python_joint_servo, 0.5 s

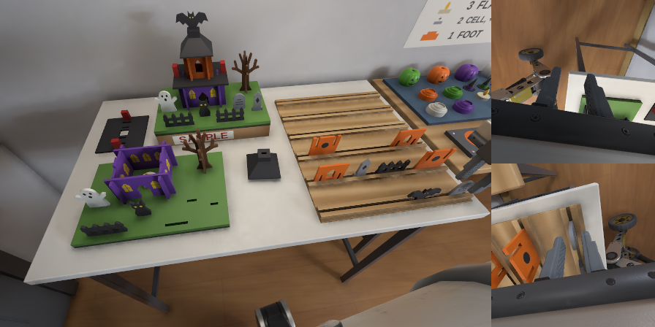R joints 84 112 -96 108 -92 77 -85, 236 -544 59, 0 0 -100, -99 15 0, 24. L joints 116 89 -106 118 95 -99 -76, 331 400 167, 0 0 -100, 97 -26 0, 34. Torso joints 349. Base. Head -17 50. Camera 114 -23 438, 61 -19 -77, -29 -96 0
right.servo_j([1.458, 1.955, -1.684, 1.888, -1.599, 1.352, -1.487])
right.gripper.move(0.024)
left.servo_j([2.029, 1.561, -1.846, 2.059, 1.657, -1.730, -1.328])
left.gripper.move(0.034)
torso.move(0.349)
base.move(0.000, 0.000, 0.000)
head.move(-0.296, 0.874)

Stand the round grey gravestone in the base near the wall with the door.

right.servo_j([1.453, 1.952, -1.692, 1.889, -1.602, 1.340, -1.482])
right.gripper.move(0.000)
